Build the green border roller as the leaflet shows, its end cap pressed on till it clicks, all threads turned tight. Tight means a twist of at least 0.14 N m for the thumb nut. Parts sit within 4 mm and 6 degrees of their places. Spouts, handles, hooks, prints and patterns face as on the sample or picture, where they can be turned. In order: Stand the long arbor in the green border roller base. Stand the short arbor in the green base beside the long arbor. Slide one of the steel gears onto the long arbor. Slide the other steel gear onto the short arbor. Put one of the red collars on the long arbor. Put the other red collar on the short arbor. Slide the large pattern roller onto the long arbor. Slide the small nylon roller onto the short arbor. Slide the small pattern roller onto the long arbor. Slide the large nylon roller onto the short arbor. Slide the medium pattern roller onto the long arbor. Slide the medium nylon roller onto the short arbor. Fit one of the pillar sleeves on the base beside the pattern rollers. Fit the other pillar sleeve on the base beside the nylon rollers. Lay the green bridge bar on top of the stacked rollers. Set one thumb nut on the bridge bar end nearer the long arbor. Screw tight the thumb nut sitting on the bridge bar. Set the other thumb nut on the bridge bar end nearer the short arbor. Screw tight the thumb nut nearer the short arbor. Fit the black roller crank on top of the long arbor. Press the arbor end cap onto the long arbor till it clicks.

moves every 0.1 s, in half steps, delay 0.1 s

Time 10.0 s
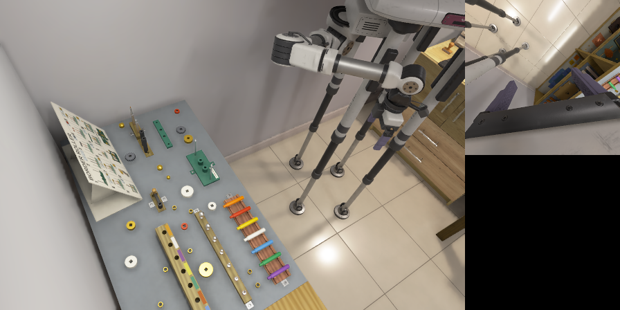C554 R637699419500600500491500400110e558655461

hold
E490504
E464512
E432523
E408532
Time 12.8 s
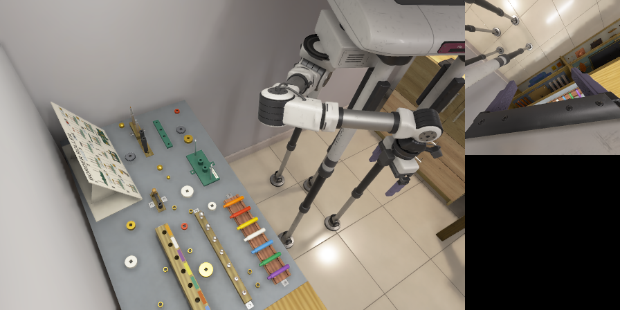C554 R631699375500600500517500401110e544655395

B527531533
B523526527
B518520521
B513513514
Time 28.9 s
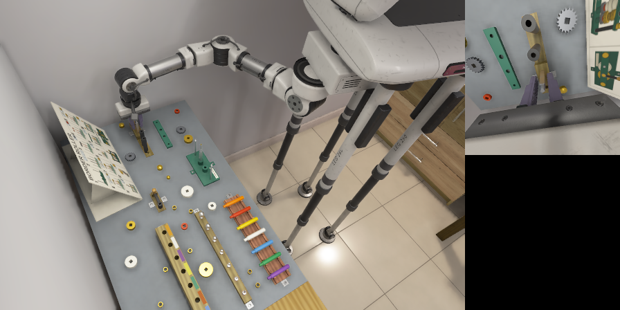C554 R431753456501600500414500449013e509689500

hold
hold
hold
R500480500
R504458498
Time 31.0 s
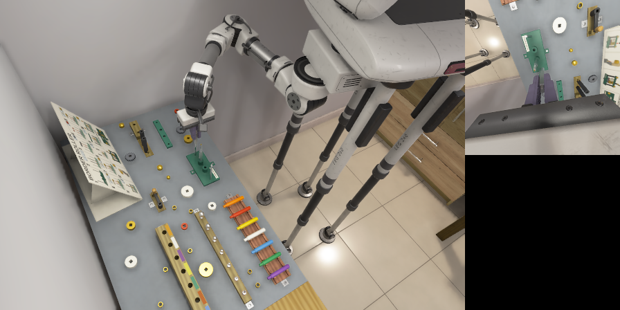C554 R493721421500600500414500449008e517673508

R540568477
R515586490
R502576497
R500554500
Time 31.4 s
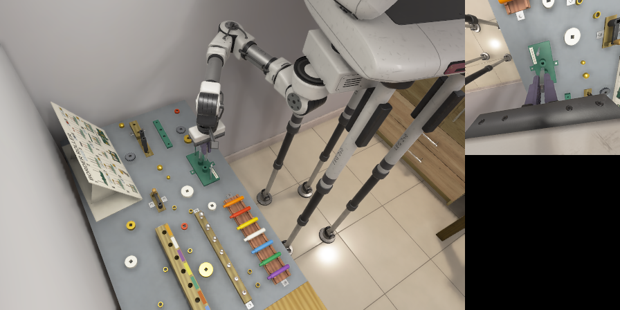C554 R500736417501600500414501449008e515678506

R500532500
R500518500
R500510500
R500506500
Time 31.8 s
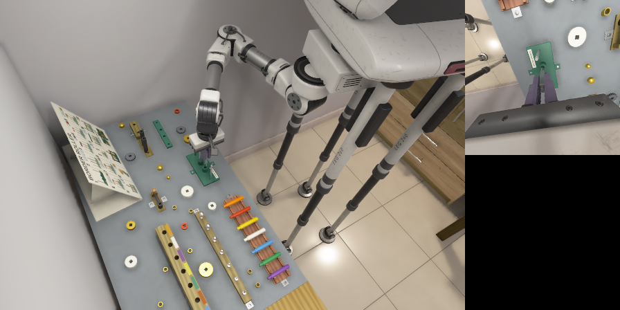C554 R500743417501600500414501449008e515682506

hold
R500500500
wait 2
R499504502
R499510502
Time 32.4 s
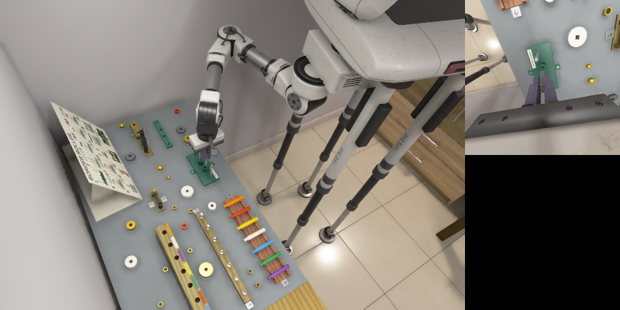C554 R500744417501600500414501449008e515682506

R500512500
R500510500
R500508500
R500508500
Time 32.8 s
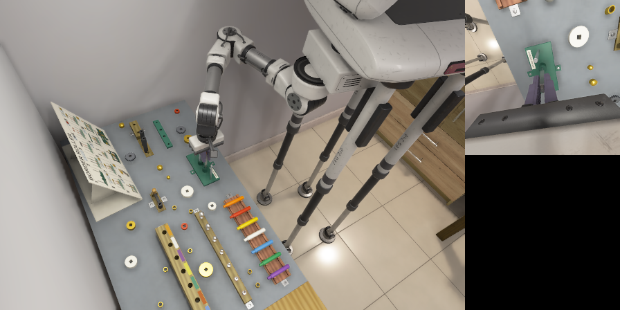C554 R500746417501600500414501449008e515683506

R500506500
hold
hold
hold
R500510500
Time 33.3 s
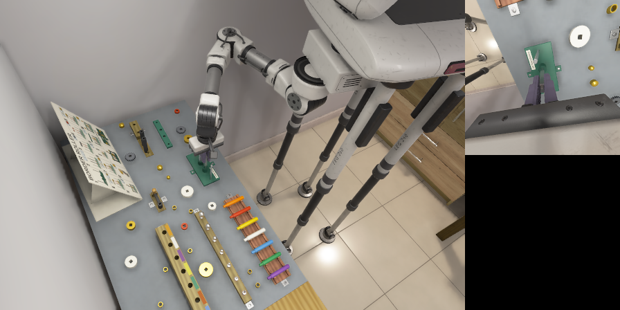C554 R500747417501600500414501449008e515684506

R500520500
R500520500
R500514500
R500508500
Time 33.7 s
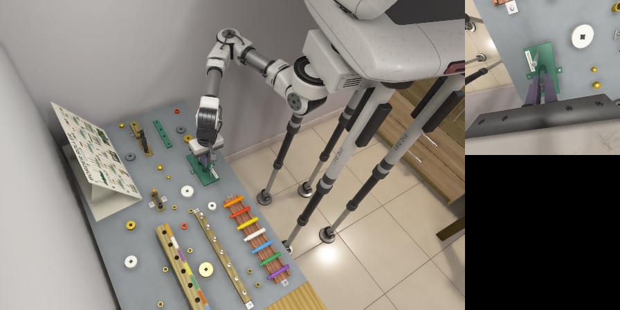C554 R500751417501600500414501449008e515686506

R500502500
hold
hold
R500500500500500500510
R500498500500500500509
Re500504500
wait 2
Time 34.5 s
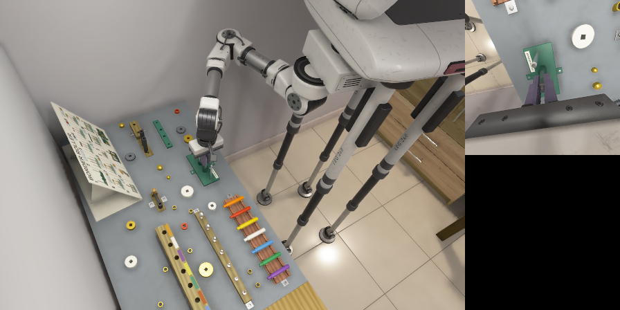C554 R500751417501600500414501449018e515686506

hold
hold
hold
hold
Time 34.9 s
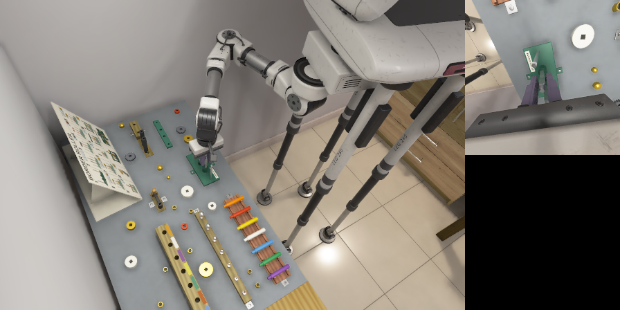C554 R500751417501600500414501449017e515686506

R499480502
R495460509498502499539
R482456534495506497500
R469464559490510494500
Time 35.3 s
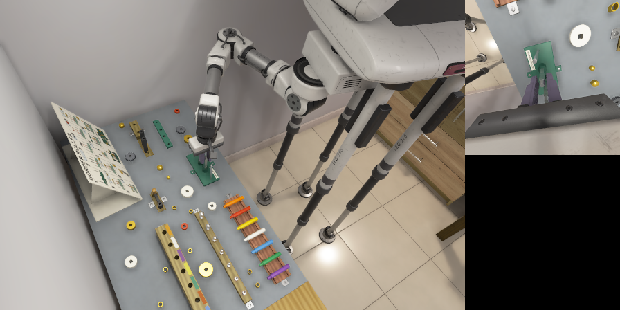C554 R500747417501600499414501449017e516684507

R459488576485514493500e580524560
R453512581484516492500
R451526585482516491500
R451526585482516491500
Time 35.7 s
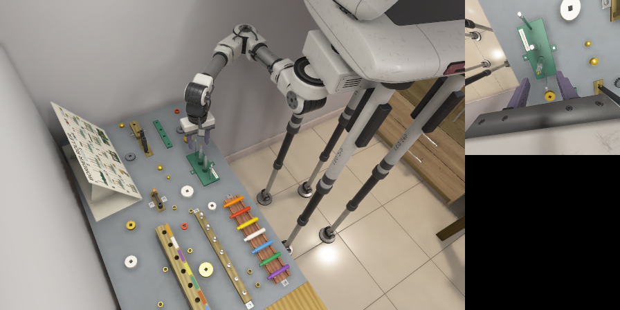C554 R490744435506599487409500459056e535690521

R453524586483516494500
R454524584484516495500
R453524581484516495500
R453524577484516495500
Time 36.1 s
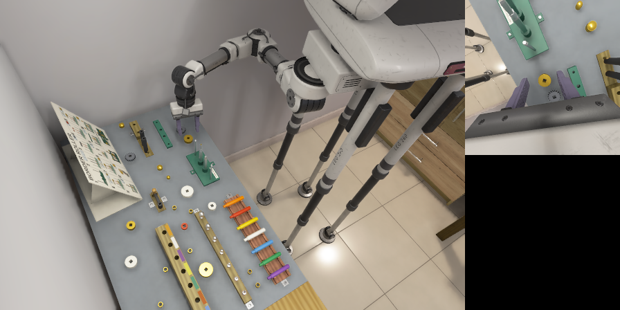C554 R479750453509596473405500470056e547696525

R463522562486512496500
R477518542492508498500
R488514521496504500500
R496512507
